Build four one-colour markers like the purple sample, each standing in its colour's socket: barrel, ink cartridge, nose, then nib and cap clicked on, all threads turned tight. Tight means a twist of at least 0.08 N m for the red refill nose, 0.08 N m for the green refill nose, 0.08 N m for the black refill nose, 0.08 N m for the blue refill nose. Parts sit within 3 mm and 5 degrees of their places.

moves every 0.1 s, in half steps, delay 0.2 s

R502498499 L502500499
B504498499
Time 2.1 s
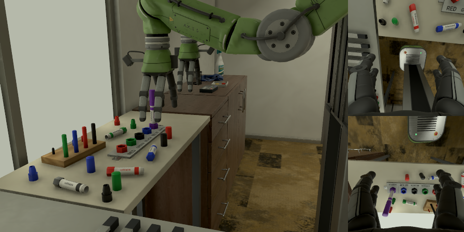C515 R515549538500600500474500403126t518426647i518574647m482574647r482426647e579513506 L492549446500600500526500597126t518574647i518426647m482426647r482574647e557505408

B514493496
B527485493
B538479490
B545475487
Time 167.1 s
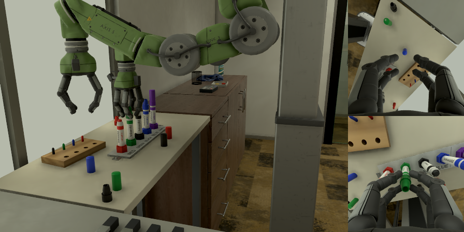C515 R461570522500600500544500590013t519486647i518514646m482514647r482486646e537518530 L437550464500600500402500481032t519523647i518476646m482476646r482524647e507515444

R502498499500460500500
hold
hold
R501500502501500502500
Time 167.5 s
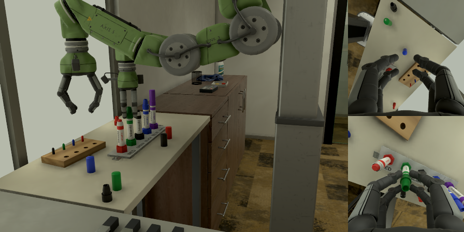C515 R461570522500600500486500599013t519486647i518514646m482514647r482486646e537515530 L437550464500600500402500481032t519523647i518476646m482476646r482524647e507515444

hold
R503498501500500500500
hold
hold
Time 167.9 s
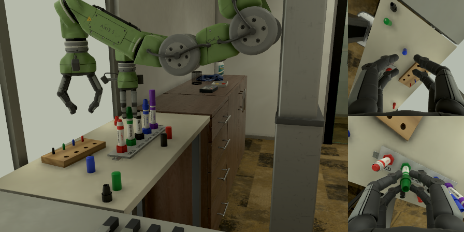C515 R461570522500600500486500599013t519486647i518514646m482514647r482486646e538515530 L437550464500600500402500481032t519523647i518476646m482476646r482524647e507515444

Rt500506500i500495500m500495500r500505500
hold
Rt500506500i500495500m500495500r500505500
Rt500506500i500495500m500495500r500505500
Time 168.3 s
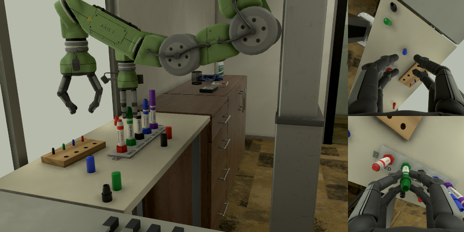C515 R461570522500600500486500599008t519489647i518512647m482512647r482488647e537515530 L437550464500600500402500481032t519523647i518476646m482476646r482524647e507515444

Ri500495500m500495500r500505500
Ri500495500m500495500r500505500
Rt500510495i500487494m500487494r500512494
Rt500516491i500478488m500478488r500521488
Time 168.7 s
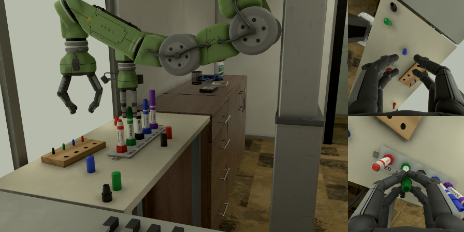C515 R461570522500600500486500599000t519494647i518508647m482507647r482493647e537515530 L437550464500600500402500481032t519523647i518476646m482476646r482524647e507515444

Rt500520488i500472483m500472483r500527483
Rt500523486i500468479m500469479r500531480
Rm500469480
Rt499520488i500470481
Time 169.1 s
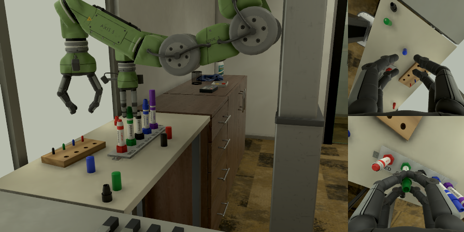C515 R461570522500600500486500599000t519496646i518506646m482505646r482495646e537515530 L437550464500600500402500481032t519523647i518476646m482476646r482524647e507515444

R502500499500526500500r500530481
R502500499500570500500
R503498501498600501500t500520488
R503498501498608501500
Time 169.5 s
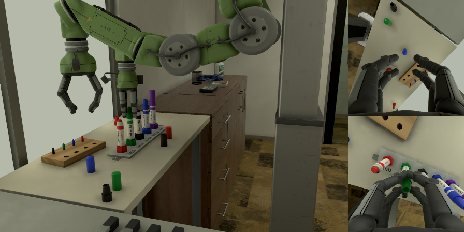C515 R461570522500600500501500600000t519498645i518504646m482504646r482497645e537516530 L437550464500600500402500481032t519523647i518476646m482476646r482524647e507515444

R503498501500610500500
R502498499500610500500
R502500499500610500500
R503500501500610500500
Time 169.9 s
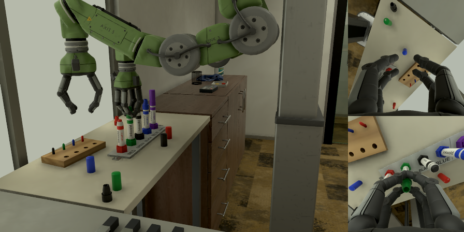C515 R461570522500600500574500567000t519498645i518505646m482504646r482497645e537520530 L437550464500600500402500481032t519523647i518476646m482476646r482524647e507515444

R503500501500610500500
R503500501500610500500
R502498499500610500500
R502498499500610500500
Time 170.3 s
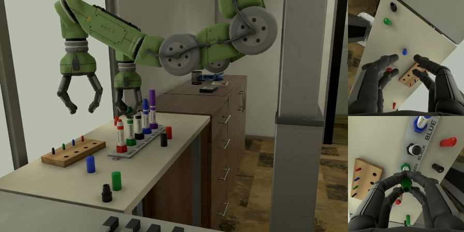C515 R461570522500600500599500489000t519498645i518504646m482504646r482497645e536524530 L437550464500600500402500481032t519523647i518476646m482476646r482524647e507515444

R503500501500610500500
R503500501498610501500i500471481r500527483
R503500501498610501500i500470480r500527482
R502498499499610498500e496506500
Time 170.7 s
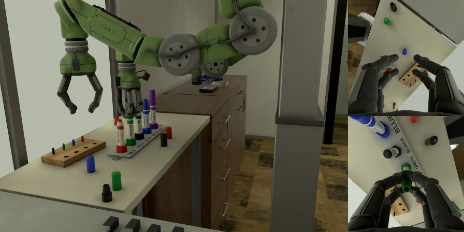C515 R461570522500600500559500419000t519498645i518505646m482505646r482497645e535529530 L437550464500600500402500481032t519523647i518476646m482476646r482524647e507515444

R502498499499610498500t499519489i500471481m500471481r500526483e496498500
R503498501500610500500e500498500
R503498501500610500500i500470480m500470480e500498500
R502500499500610500500i500471481m500470481e500500500
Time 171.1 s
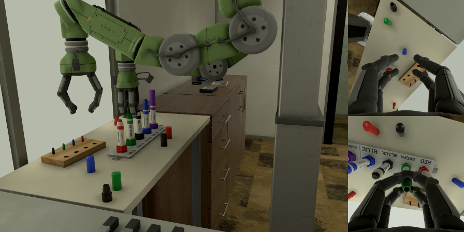C515 R461570522500600500479500402000t519498645i518505646m482505646r482498645e534531530 L437550464500600500402500481032t519523647i518476646m482476646r482524647e507514444

R502500499500610500500m500470481r500525484e498502501
R503498501500610500500t500516490i500474484m500473483r500522486e500502500
R501498502498610501500t500517490i500473484m500471482r500523486e500500500
R501498502499612503500t500520488i500470481m500469480r500525484e500498500
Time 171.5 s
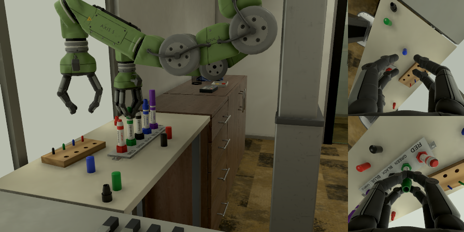C515 R461570522500600500413500450000t519498646i518505646m482506647r482499644e534531530 L437550464500600500402500481032t519523647i518476646m482476646r482524647e507515444

R503498501500612500500i500470480m500468478r500525483
R504498500500610500500
R503500501500584500500t499518490i500474484m500471482r500522487
R502500499500540500500t499520488i500472482m500467479r500524485
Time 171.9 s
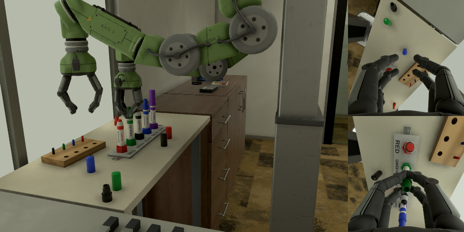C515 R461570522500600500405500532000t519497646i518504646m482508647r482499644e534531530 L437550464500600500402500481032t519523647i518476646m482476646r482524647e507514444

Rt499521487i500471481m500467479r500524484
hold
hold
Rt500518489i500476485m500470481r500520487
Rt500503496i500493494m500487491r500504496
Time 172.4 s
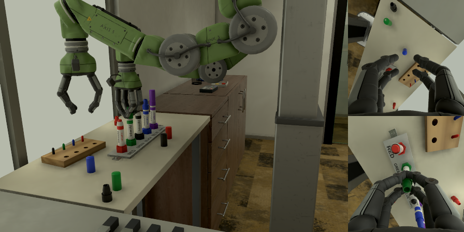C515 R461570522500600500418500557000t518497646i518503645m482508648r482500643e533533530 L437550464500600500402500481032t519523647i518476646m482476646r482524647e507515444

Rt500486500i500513501m500507497r500484502
Rt500481501i500521503m500515499r500477504
Rt500484501r500479504
Ri500516502m500511501
Ri500506500
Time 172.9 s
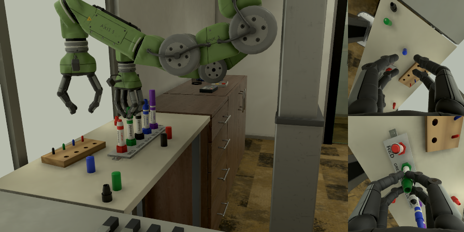C515 R461570522500600500418500557010t518485646i518511645m482513645r482489645e533533530 L437550464500600500402500481032t519523647i518476646m482476646r482524647e507515444

Ri500502500m500501500
R501498502500478500500i500499500
R501498502500438500500
R503498501500410500500
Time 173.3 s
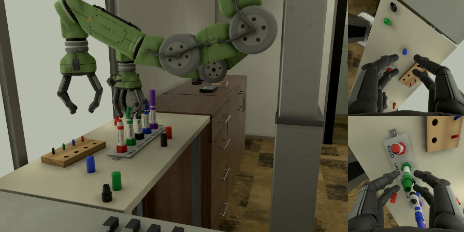C515 R461570522500600500418500557032t518477646i518524647m482524647r482477646e533533530 L437550464500600500402500481032t519523647i518476646m482476646r482524647e507515444

R504500500500400500500
R503498498500422500500
R502498496500464500500e504486500 Le498502501
R502500492
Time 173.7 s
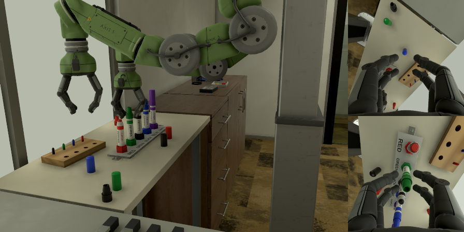C515 R461570522500600500400500500031t518477646i518523647m482523647r482477647e534531530 L437550464500600500402500481032t519523647i518476646m482476646r482524647e507515444

R503500489
R505500488
R505498485
R505498485
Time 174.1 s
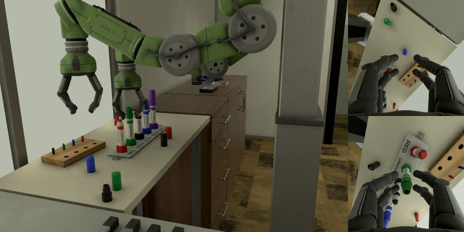C515 R461570520500600500401500484031t518477646i518523647m482523646r482477647e535529530 L437550464500600500402500481032t519523647i518476646m482476646r482524647e507515444

R504498491
hold
R502500499
hold
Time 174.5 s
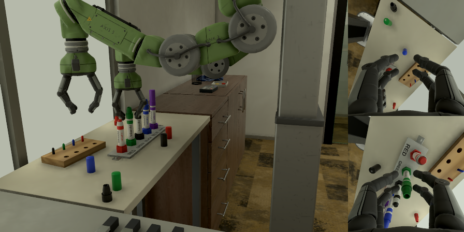C515 R462570518500600500401500484031t518477646i518523647m482523646r482477647e535529529 L437550464500600500402500481032t519523647i518476646m482476646r482524647e507515444

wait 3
Rm500487499r500513499
Rm500480493r500520493
Rm500480492r500520492
Rm500480492r500520492
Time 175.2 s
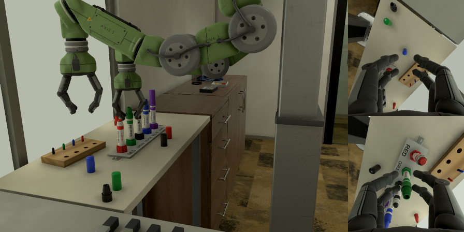C515 R462570518500600500401500484031t518477646i518523647m482519647r482481646e535529529 L437550464500600500402500481032t519523647i518476646m482476646r482524647e507515444

Rm500480492r500520492
hold
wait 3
R500498500500518500500
R497498499500536500500
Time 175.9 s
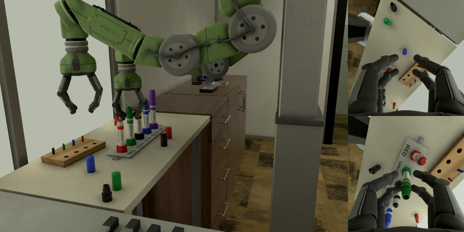C515 R462570518500600500401500484031t518477646i518523647m482518646r482482646e535529529 L437550464500600500402500481032t519523647i518476646m482476646r482524647e507515444

R496498500501546502500
R494498501501548502500
R494498501500548500500
R495500503500548500500
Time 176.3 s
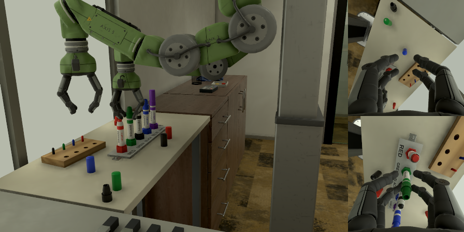C515 R460570518500600500401500512031t518477646i518523647m482518646r482483646e534530529 L437550464500600500402500481032t519523647i518476646m482476646r482524647e507515444

R497498502498542501500
R499498503498536501500
R499498503500530500500
R499498503500522500500
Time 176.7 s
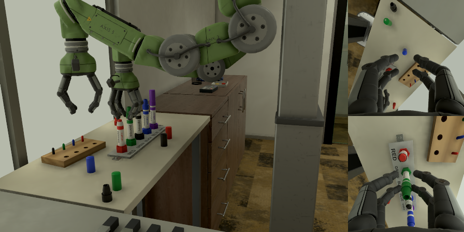C515 R459570518500600500410500544031t518477646i518523647m482518646r482483646e532532529 L437550464500600500402500481032t519523647i518476646m482476646r482524647e507515444

R501500502500512500500
hold
hold
hold
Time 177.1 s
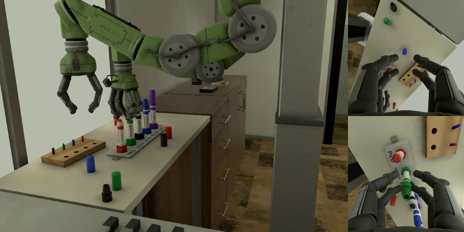C515 R458570518500600500417500555031t518477646i518523647m482518646r482483646e531533529 L437550464500600500402500481032t519523647i518476646m482476646r482524647e507515444

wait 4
Rt500499500i500501500m500510500r500490500
Rm500512499r500488499
hold
R503498501m500507500r500493500
Rm500499501r500500501
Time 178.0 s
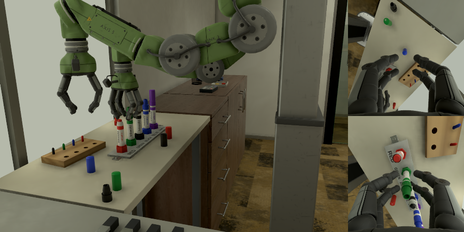C515 R458570518500600500417500555032t518476646i518524647m482525645r482475645e531533529 L437550464500600500402500481032t519523647i518476646m482476646r482524647e507515444

Rm500496502r500503502
Rm500496501
Rr500503501
hold
